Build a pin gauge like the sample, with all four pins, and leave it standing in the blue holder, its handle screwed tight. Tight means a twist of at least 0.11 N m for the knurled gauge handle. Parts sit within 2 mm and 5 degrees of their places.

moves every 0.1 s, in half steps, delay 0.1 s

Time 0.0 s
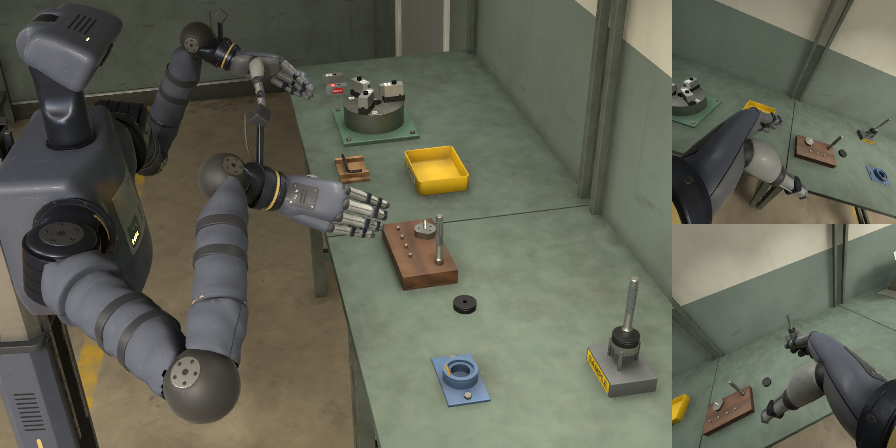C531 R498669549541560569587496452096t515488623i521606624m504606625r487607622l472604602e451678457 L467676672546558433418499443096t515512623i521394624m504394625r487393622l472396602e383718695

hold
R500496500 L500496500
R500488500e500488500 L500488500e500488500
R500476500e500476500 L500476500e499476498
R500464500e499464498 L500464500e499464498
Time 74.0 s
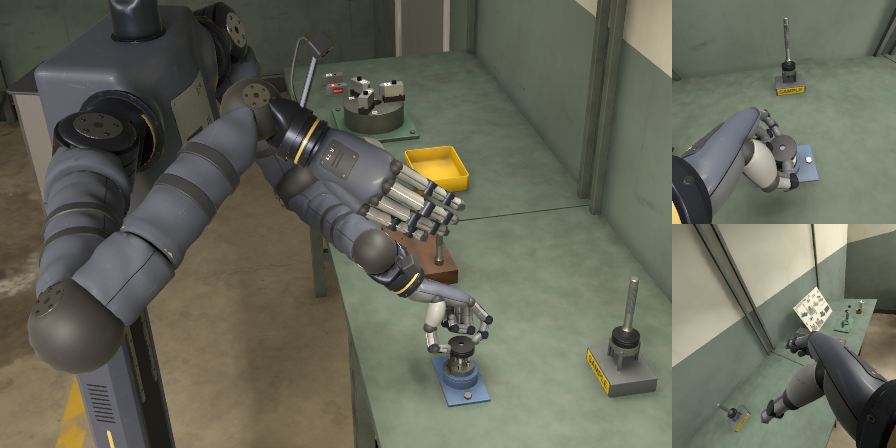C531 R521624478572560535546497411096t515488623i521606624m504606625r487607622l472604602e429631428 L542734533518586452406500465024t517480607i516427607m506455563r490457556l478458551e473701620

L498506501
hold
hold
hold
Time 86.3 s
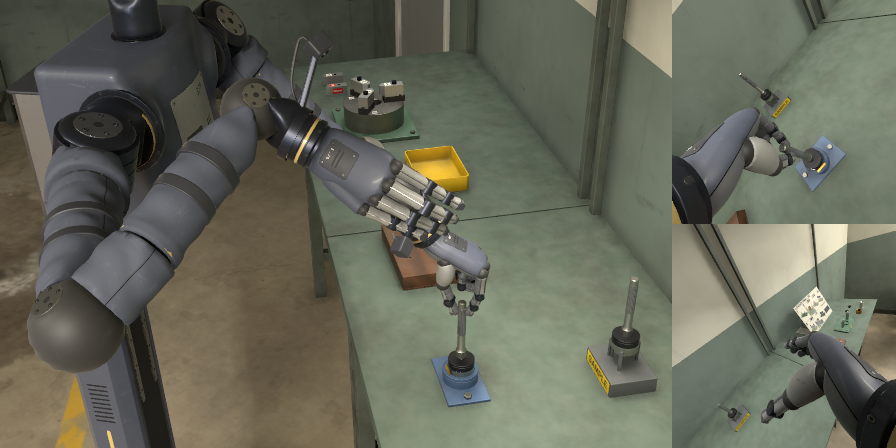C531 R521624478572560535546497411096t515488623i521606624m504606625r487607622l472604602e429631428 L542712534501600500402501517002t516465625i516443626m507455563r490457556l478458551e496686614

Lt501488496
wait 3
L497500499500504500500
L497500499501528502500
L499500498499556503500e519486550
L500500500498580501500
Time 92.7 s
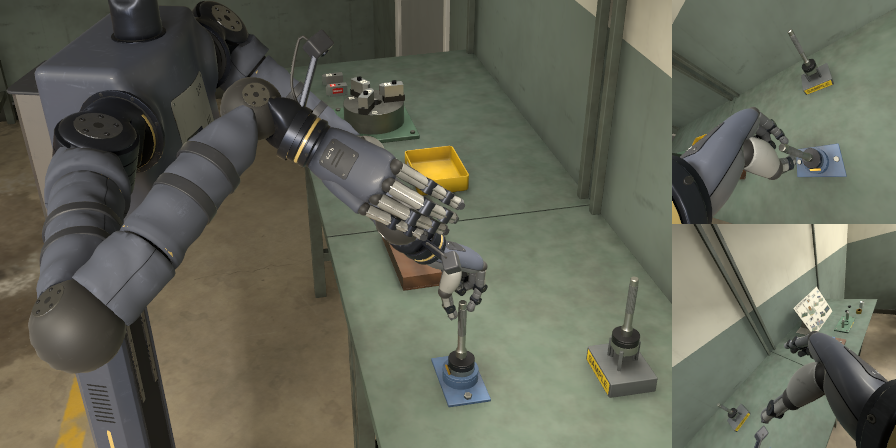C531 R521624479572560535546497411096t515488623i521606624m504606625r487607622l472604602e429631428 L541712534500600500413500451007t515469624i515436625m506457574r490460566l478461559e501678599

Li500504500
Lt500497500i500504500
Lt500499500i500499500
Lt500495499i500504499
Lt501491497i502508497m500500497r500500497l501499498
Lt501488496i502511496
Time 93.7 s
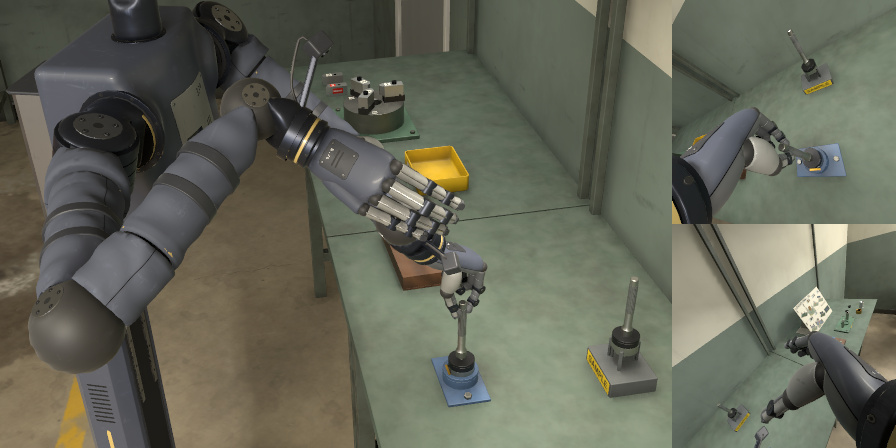C531 R521624478572560535546497411096t515488623i521606624m504606625r487607622l472604602e429631428 L541712534500600500413500451000t515464624i516441625m507457569r490460562l479460556e501678599

L500500500500528500500
L500500500501560502500m500500497r500499497l500499498e519492558
L501500502500586500500
L501500502498600501500m500500497r500499498l500499498
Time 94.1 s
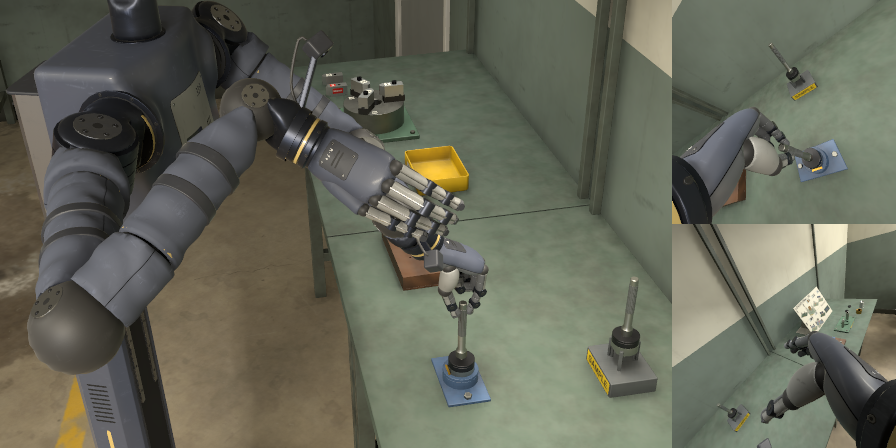C531 R521624478572560535546497411096t515488623i521606624m504606625r487607622l472604602e429631428 L541712534500600501404500471000t516464624i516441625m507456567r490460559l478459554e503677605

L498500501498608501500e521476600
L500500500498610501500
L500502500498610501500m500499499r500499499l500500499
L499500498498608501500
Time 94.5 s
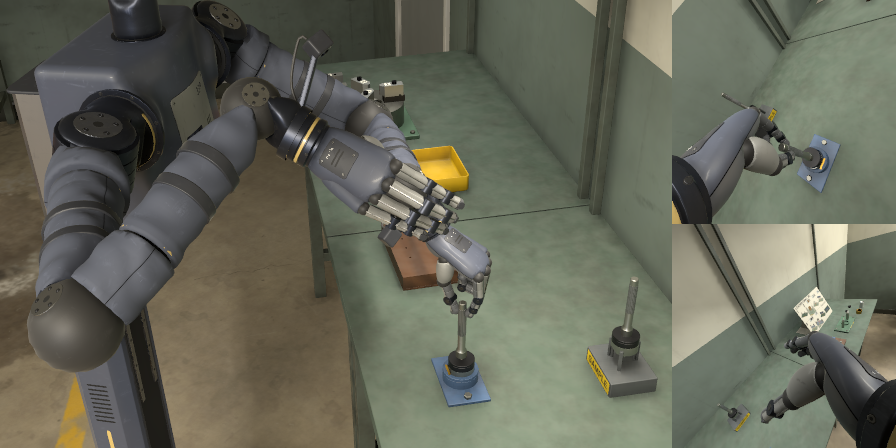C531 R521624479572560535546497411096t515488623i521606624m504606625r487607622l472604602e429631428 L541712534500600501416499555000t516464624i516441625m507456564r490459557l478458552e508673625

L500500500498602501500
L500500500498594501500m500499499r499498499
L500500500499588503500e523456500
L500500500499584503500
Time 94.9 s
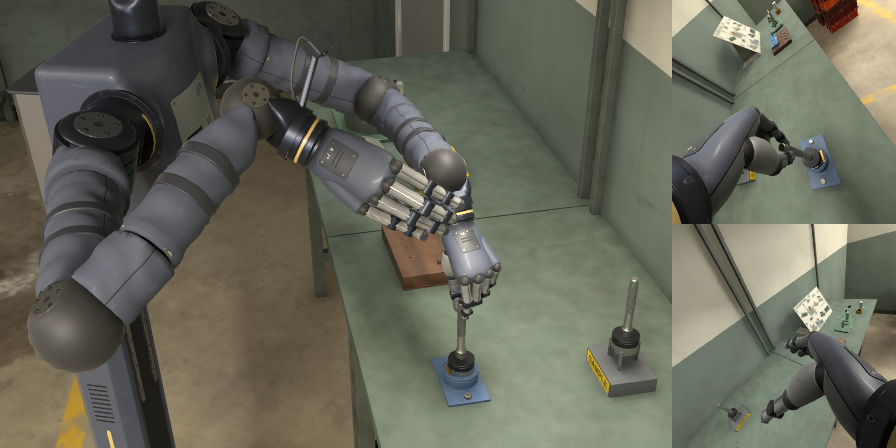C531 R521624479572560535546497411096t515488623i521606624m504606625r487607622l472604602e429631428 L541712534501600501475499597001t516464624i516441625m507455563r490457556l478458551e512664634

L502500499498584501500
L499500498498592501500
L499500498498600501500
L499500498501604502500e513472398
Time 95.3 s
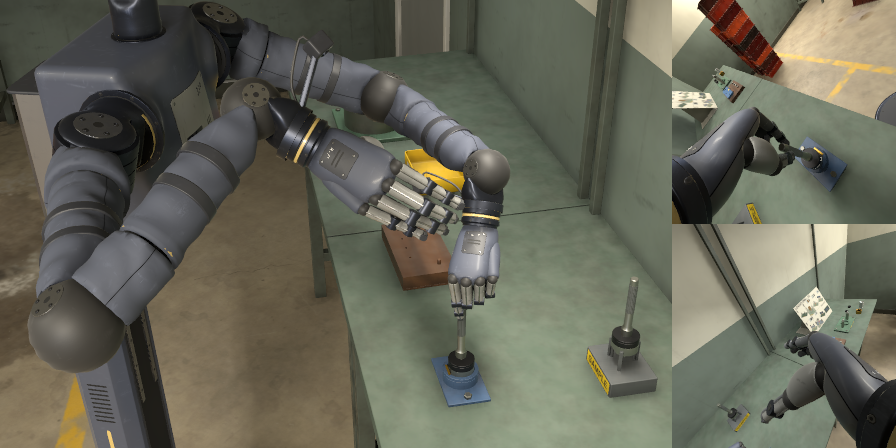C531 R521624479572560535546497411096t515488623i521606624m504606625r487607622l472604602e429631428 L541712534500600501530499595001t516464624i516441625m507455562r489457556l478458551e515659626

L499500498500608500500
L500500500500600500500
L497500499500586500500e490462389
L498498501502556499500t498489496i502511496
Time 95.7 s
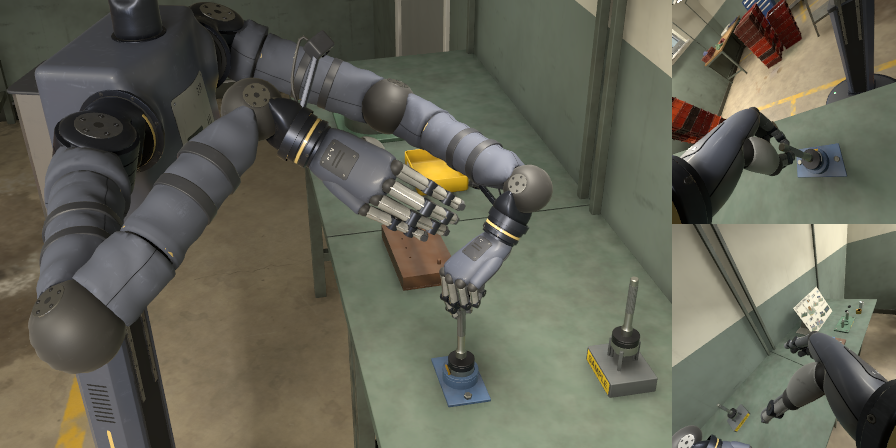C531 R522624478572560535546497411096t515488623i521606624m504606625r487607622l472604602e429631428 L541712534500600500588501548001t516464624i516441625m507455562r489457556l478458551e517653603

L501498502502524499500
hold
hold
hold
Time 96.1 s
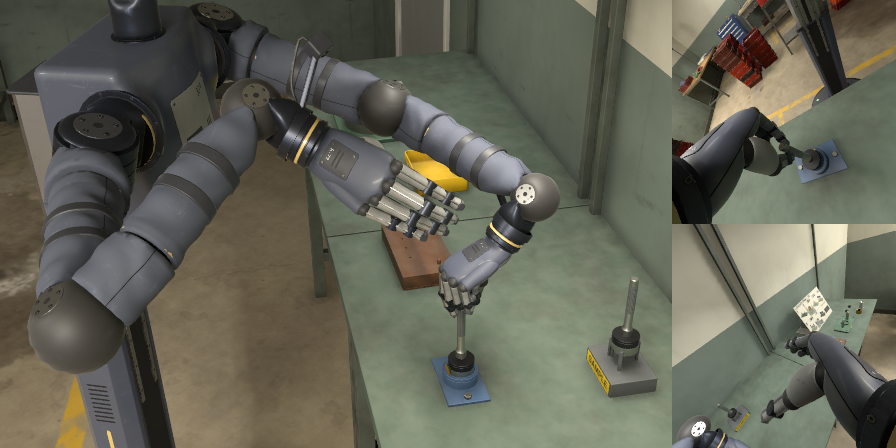C531 R521624478572560535546497411096t515488623i521606624m504606625r487607622l472604602e429631428 L541712534499600500597501525001t516464624i516441625m507455562r489457556l478458551e515649592

hold
Lt499493498i501507498
Lt500498500i500502500
L498500501t500501500i500499500
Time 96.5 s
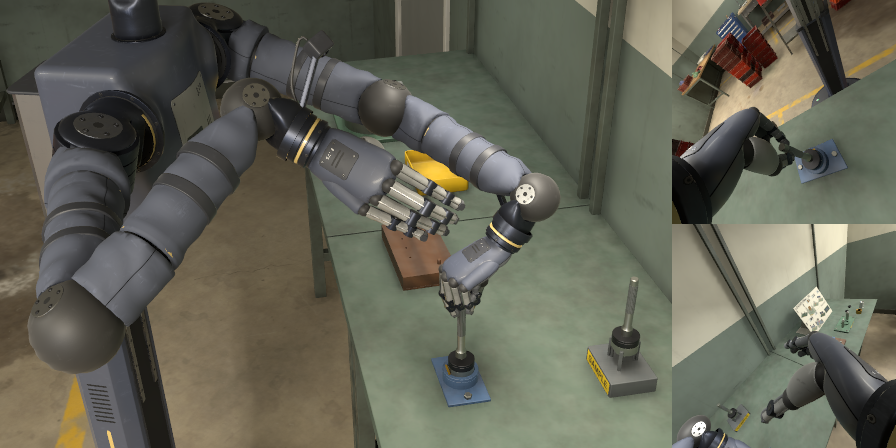C531 R521624478572560535546497411096t515488623i521606624m504606625r487607622l472604602e429631428 L541712534500600500597500525002t515464624i516441625m507455562r489457556l478458551e515649592

Lt500502500i500498500
Lt500503499i500497499
Lt500503500i500496500
Lt500503500i499498500
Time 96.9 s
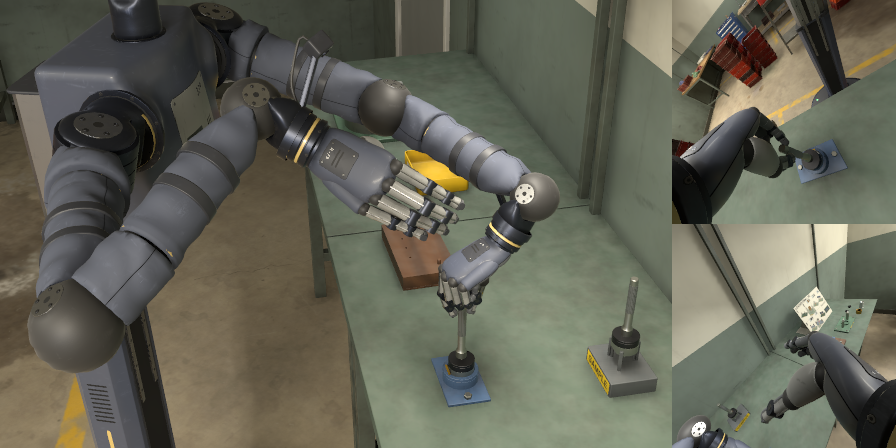C531 R521624479572560535546497411096t515488623i521606624m504606625r487607622l472604602e429631428 L541712534500600500597500525006t515468624i516438625m507455562r489457556l478458551e515649593

Li500499500m500500502r500501502l500500501
Lt500502500i500499500m500501505r500502504l501501504
Li500499500m500503506r501504505l501503504
L501500502500492500500m500501504r500501505l500501504
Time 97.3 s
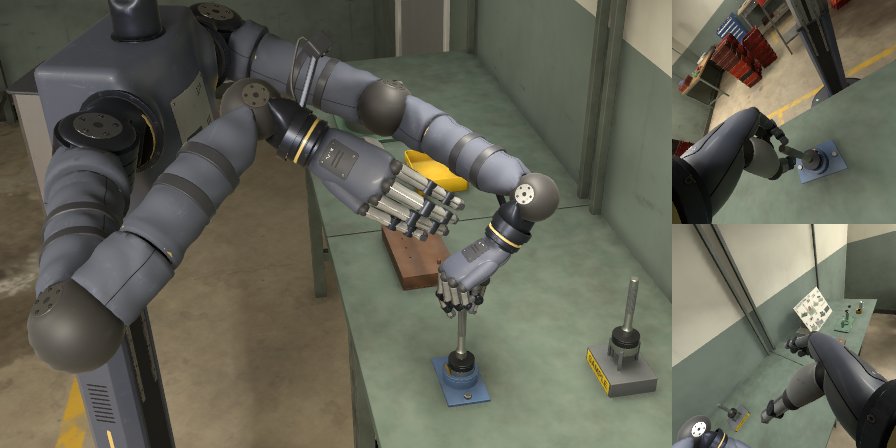C531 R521624478572560535546497411096t515488623i521606624m504606625r487607622l472604602e429631428 L541712534500600500597500525010t515470624i515436625m507455565r490458558l478459553e515649593

L501500502500464500500r500500504l500500503
L501500502500432500500m499500502r500499503l500500503e516520596
L499500503499410498500r500500502l501500502
L498500504500398500500m500500502r500500502
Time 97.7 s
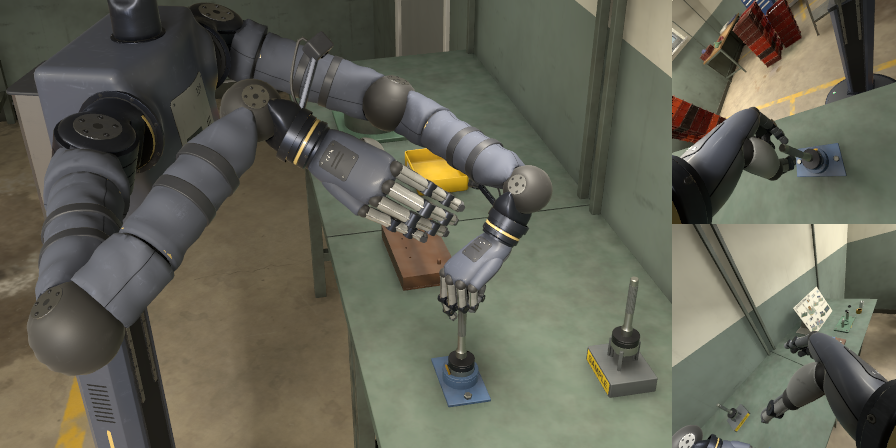C531 R521624478572560535546497411096t515488623i521606624m504606625r487607622l472604602e429631428 L541712534500600501583499556010t515471624i515435625m506457569r490459564l478461558e517652603

L499498503498396501500m500500502l501500501
L500498500497400499500m500500502e494502597
L498498497497408499500m500500502
L498498497497418499500m500500502r500501501
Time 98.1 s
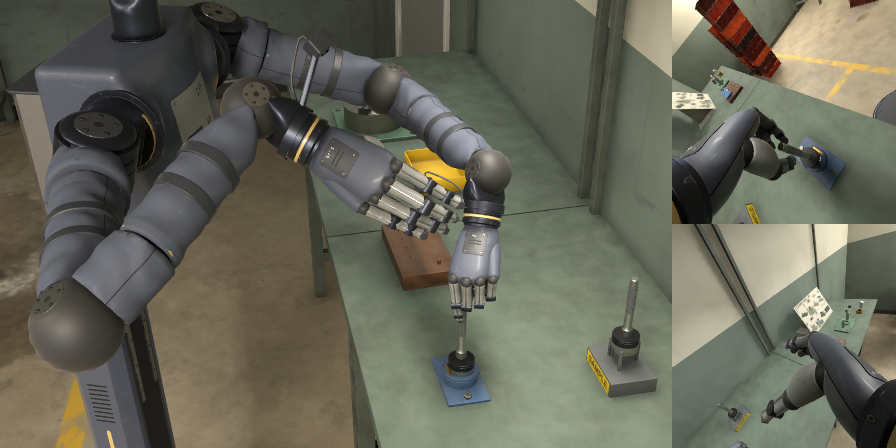C531 R521624479572560535546497411096t515488623i521606624m504606625r487607622l472604602e429631428 L541712535500600501531499595010t515471624i515435625m506457571r490459565l479461559e517655626

L497500499500422500500e490508537
L498500501500422500500m500499502
L498500501500422500500
L500500500499418498500
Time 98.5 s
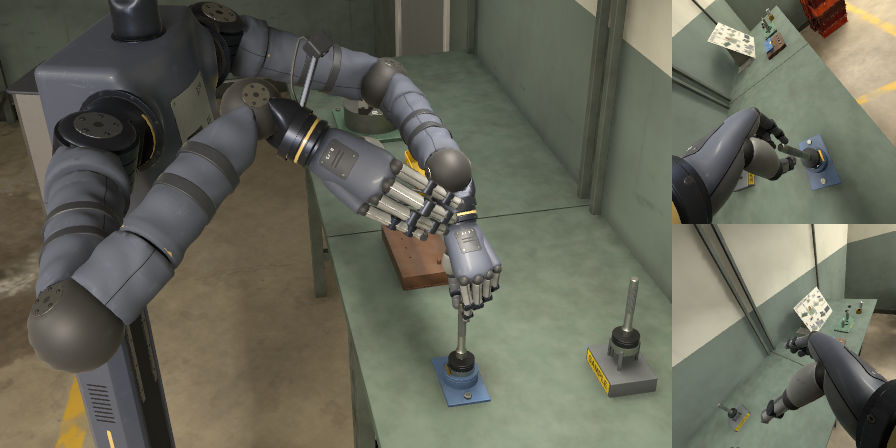C531 R521624479572560535546497411096t515488623i521606624m504606625r487607622l472604602e429631428 L541712535500600501466499594010t515471624i515435625m506457574r490460566l479461559e516656634

L501500497499406498500
L501500497500398500500
L502500499502392499500
L502500499502390499500e487534414
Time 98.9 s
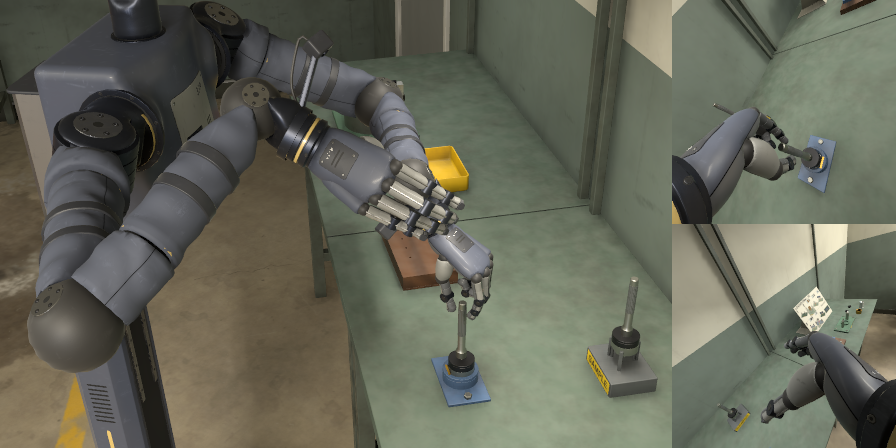C531 R521624479572560535546497411096t515488623i521606624m504606625r487607622l472604602e429631428 L541712534499600500414499550010t515471624i515435625m506456574r490460566l479461559e513663630

L500500500502390499500
L500500500502396499500
L497502499503408501500
L497500499503430501500e486506427
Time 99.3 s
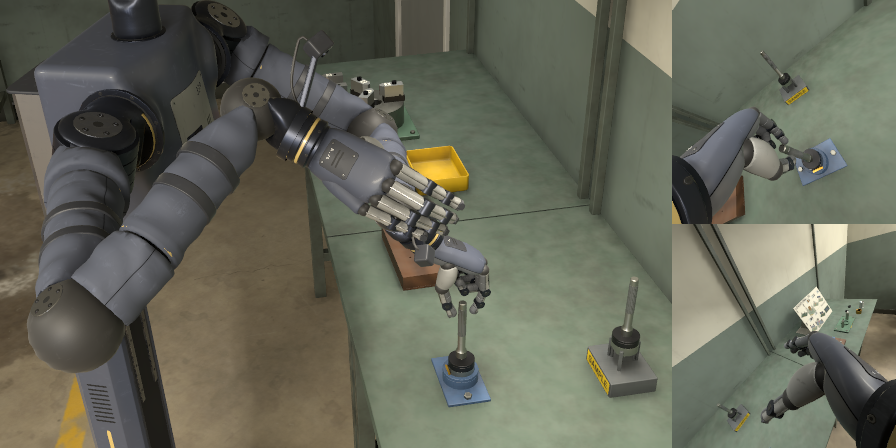C531 R521624478572560535546497411096t515488623i521606624m504606625r487607622l472604602e429631428 L542712534500600499403500475010t515471624i515435625m506456574r490460566l479461559e509671611

L497500502503464501500
L499500503503488501500
hold
L498500501
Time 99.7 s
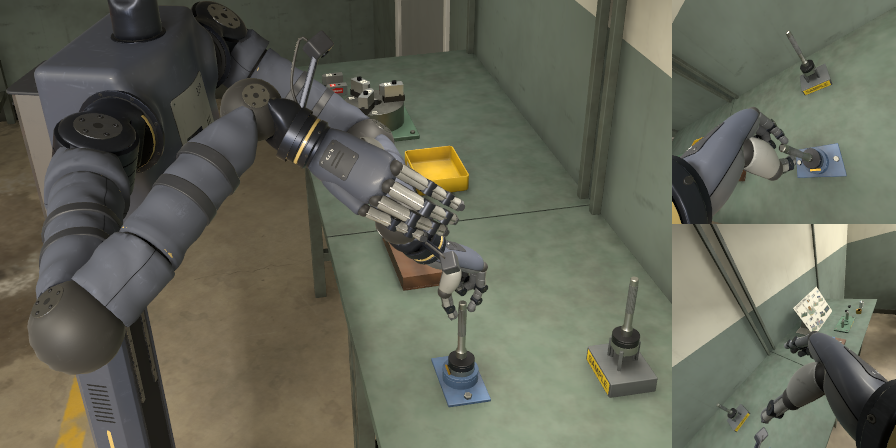C531 R521624478572560535546497411096t515488623i521606624m504606625r487607622l472604602e429631428 L541712534500600500412500452010t515471624i515435625m506456574r490460566l479461559e507672602

Lt500495500i500504500
hold
Lt500495500i500505500
Lt500496500i501505500
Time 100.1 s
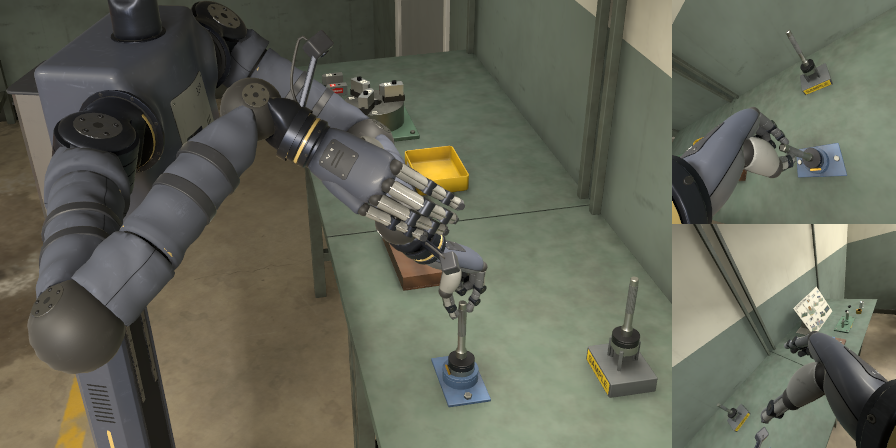C531 R521624478572560535546497411096t515488623i521606624m504606625r487607622l472604602e429631428 L541712534500600500412500453004t515467624i515438625m506456574r490460566l479461559e507671602

Lt500496500i501505500
Lt500498499i500502499
Lt500494498i500506498m500500498r500499498l500500499
Lt501490496i502510496m500500497r500500497l500500497
Lt501489496i502511496m500500497r500500497
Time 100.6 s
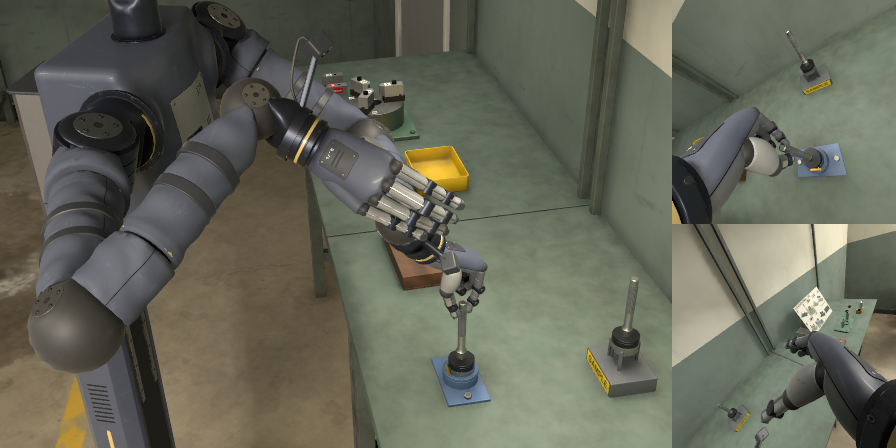C531 R521624478572560535546497411096t515488623i521606624m504606625r487607622l472604602e429631428 L541712534500600500412500453001t515465624i516441625m507456573r490460565l479461558e507671602

Li502511496m500500497r500500497l501499498
L500500500t501489497m500500497r500500497l501499498
Lm500500497r500500497l501499498
L500500500500512500500m500500497r500500497l500500498
L500500500500542500500
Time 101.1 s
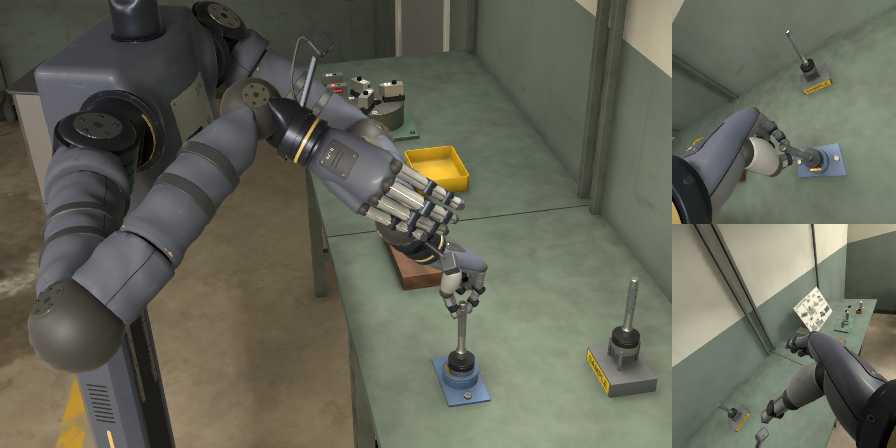C531 R521624479572560535546497411096t515488623i521606624m504606625r487607622l472604602e429631428 L541712534500600500412500453001t515464624i516441625m507456569r490460561l479459555e507671602

L501500502500570500500m500500497r500499497l500500498
L501500502500592500500e523480587
L501500502498604501500m500500497l500499498
L499500503499608503500
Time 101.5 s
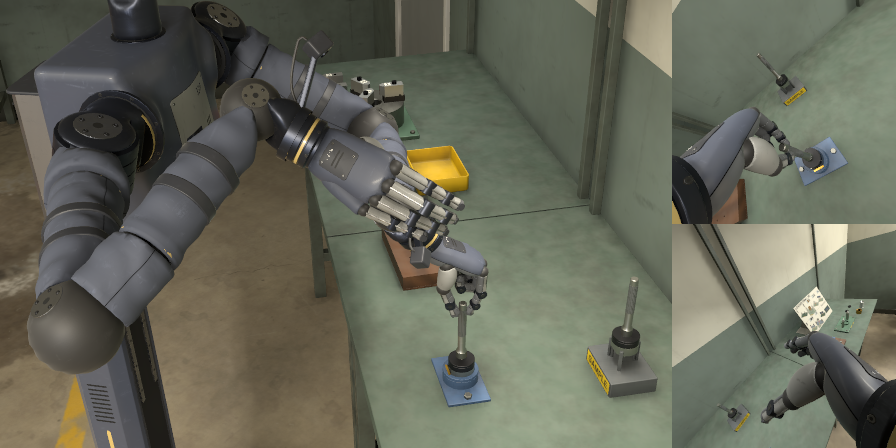C531 R521624478572560535546497411096t515488623i521606624m504606625r487607622l472604602e429631428 L541712534500600501400500497001t516464624i516441625m507456566r490459558l479459552e510669614

L498500501499608503500m500499498r500499499e515460585
L499500498498608501500
L500502500498604501500e519442547
L500502500498592501500r499499499
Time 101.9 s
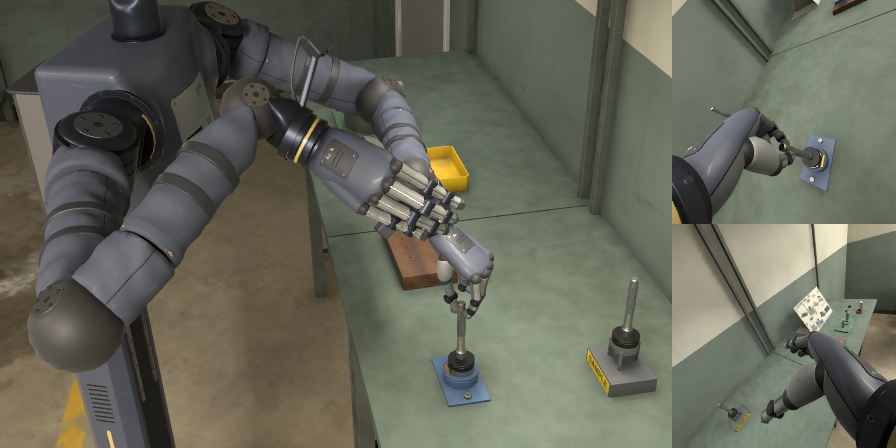C531 R521624479572560535546497411096t515488623i521606624m504606625r487607622l472604602e429631428 L541712534500600502428499570001t516464624i516441625m507455563r490458557l478459551e514661631

L501500502498582501500
L501500502499578503500
L503500501499578503500
L502500499498578501500
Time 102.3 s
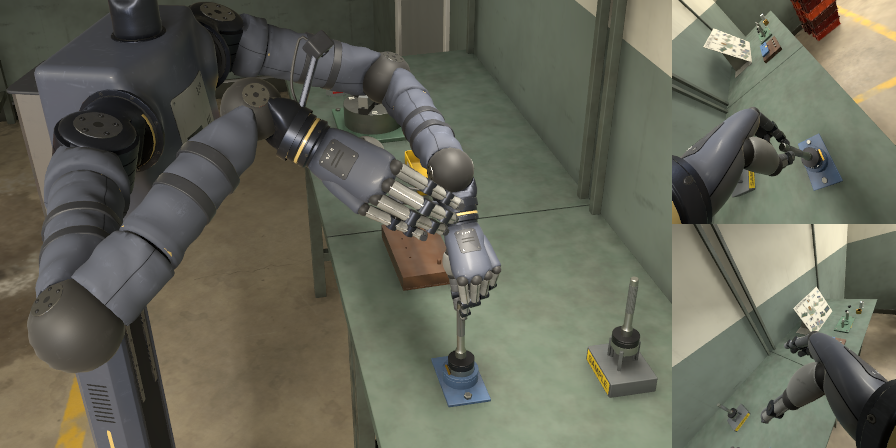C531 R521624479572560535546497411096t515488623i521606624m504606625r487607622l472604602e429631428 L541712535500600501484499599001t516464624i516441625m507455563r490458556l478458551e517653634

L499500498498584501500
L497500499498592501500
L497500499500600500500
L500500500500606500500
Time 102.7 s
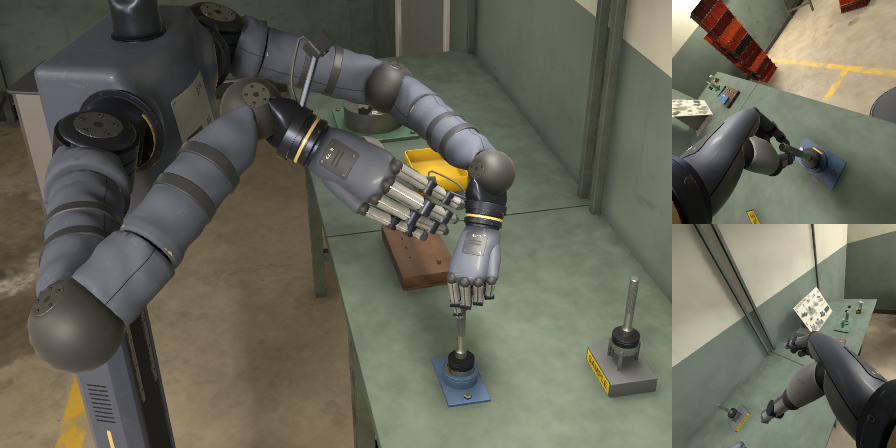C531 R521624479572560535546497411096t515488623i521606624m504606625r487607622l472604602e429631428 L541712534500600500545500589001t516464624i516441625m507455563r490458556l478458551e518654623

L500500500500602500500
L499500498500590500500e490464380
L498498501502564499500
L499498503502530499500
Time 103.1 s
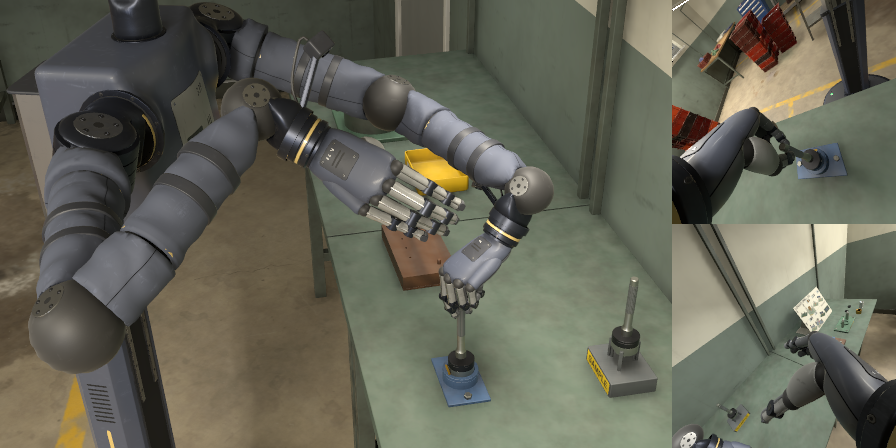C531 R522624478572560535546497411096t515488623i521606624m504606625r487607622l472604602e429631428 L541712534499600499593501537001t516464624i516441625m507455563r490458556l478458551e517650598

hold
hold
hold
hold
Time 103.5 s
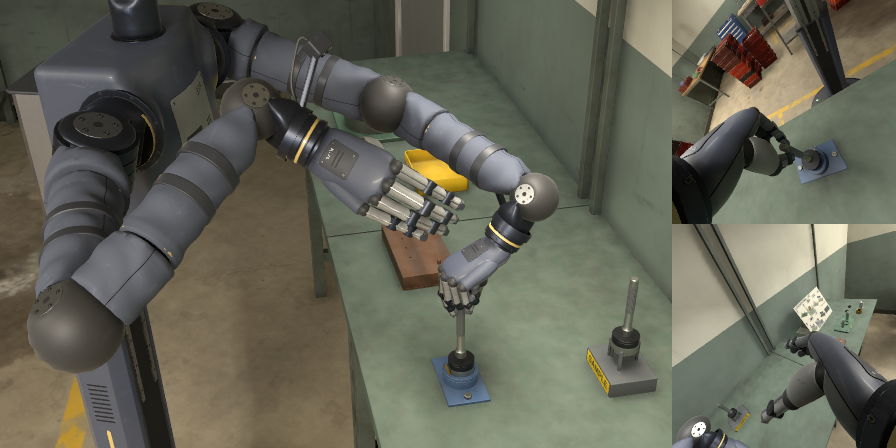C531 R521624479572560535546497411096t515488623i521606624m504606625r487607622l472604602e429631428 L541712534500600500597500525001t516464624i516441625m507455563r490458556l478458551e516648593

Lt500492498i501508498
Lt500497499i500503499
L500500500t500501500i500499500
Lt500502500i500498500
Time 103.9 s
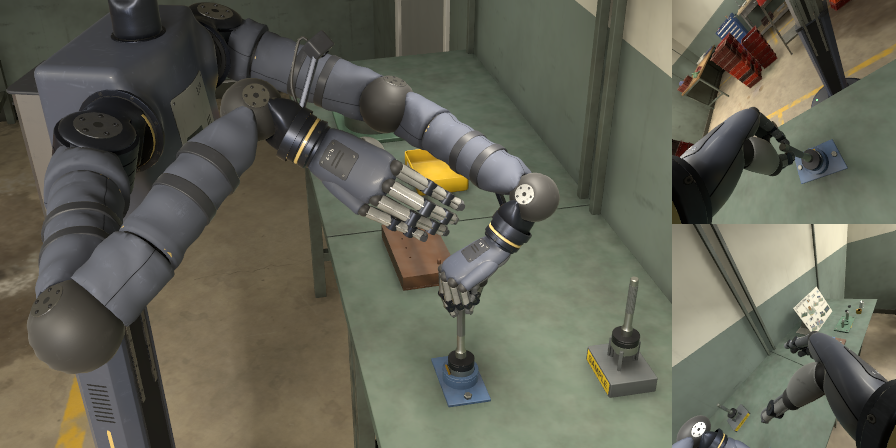C531 R521624478572560535546497411096t515488623i521606624m504606625r487607622l472604602e429631428 L541712534500600500597500525002t516464624i516441625m507455563r490458556l478458551e516648593

Lt500503500i500497500
Lt501503500i500496500
L500500500i500498500
Lt500503500m500500502r500501502l500501501
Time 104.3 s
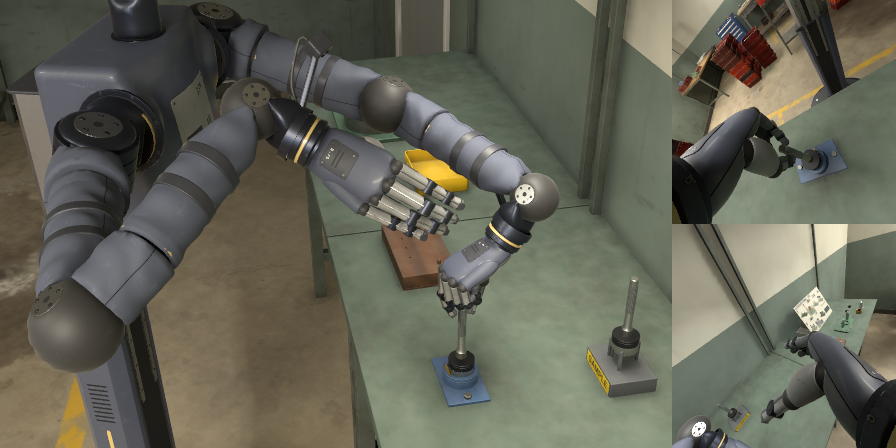C531 R521624478572560535546497411096t515488623i521606624m504606625r487607622l472604602e429631428 L541712534500600500597500525007t516468625i516437625m507455563r490458556l478458551e515648593

Lt499502500i499499500m500502506r501503503l500501504
Lm500501504r500501506l500501503
Lm500502505r500500504l501501505
Lm500502504r500500503l501501504
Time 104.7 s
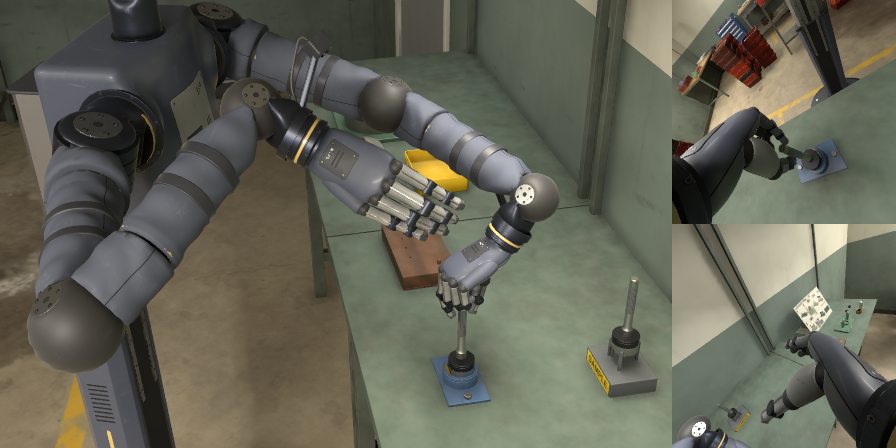C531 R521624478572560535546497411096t515488623i521606624m504606625r487607622l472604602e429631428 L541712534500600500597500525010t516471625i515435625m507456567r490460560l478460554e515648592

L500500500500496500500r500500502l501501504
L500500500500470500500m499500502r500500502l500500502
L500500500500438500500m499499502r500500502
L502500503500412500500r500500502l500500501e515520620
